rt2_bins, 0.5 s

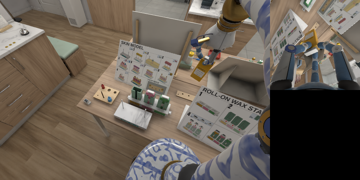R 480 76 409, 22 -2 -98, 96 17 21, 22, tips 0 -20 147, 15 8 145, -17 10 147. Base. Camera 6 180 732, 53 24 -81, 41 -91 0

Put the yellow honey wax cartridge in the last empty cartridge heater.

0 107 216 93 129 128 157 242 127 129 127 129 128 128 128 128 128 128 128 128
